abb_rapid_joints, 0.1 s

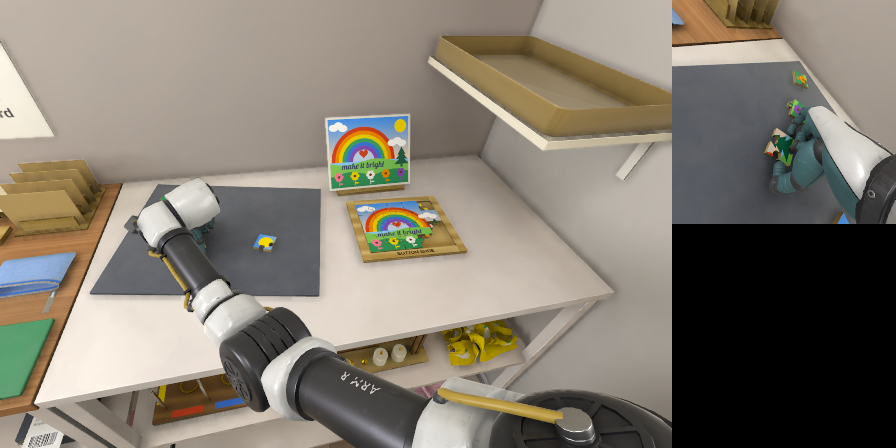R joints 54 -13 50 -17 -64 15, 711 -115 5, 0 1 -100, 100 -9 0, 30, tips 16 16 107, 16 78 108, 7 44 74, -10 40 66, -22 39 59. Torso joints 275. Base. Head -35 38. Camera 109 -52 579, 58 -45 -68, -58 -81 5
MoveAbsJ [54.0,-12.8,50.2,-17.4,-63.6,15.0], vmax, fine, tool0;
g_MoveTo 29.8;
Set_thumb [15.9,16.0,106.9];
Set_index [16.0,77.9,107.7];
Set_middle [6.5,43.7,73.7];
Set_ring [-9.7,40.2,65.8];
Set_little [-21.5,38.8,59.5];
Set_torso [275.3];
Set_base [0.0,0.0,0.0];
Set_head [-35.4,38.4];

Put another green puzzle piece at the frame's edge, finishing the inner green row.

g_MoveTo 25.5;
Set_thumb [17.0,21.0,106.9];
Set_index [17.0,71.9,107.7];
Set_middle [6.5,43.5,73.2];
Set_ring [-9.8,40.0,65.9];
Set_little [-21.4,38.8,59.6];
Set_base [0.1,0.2,0.0];
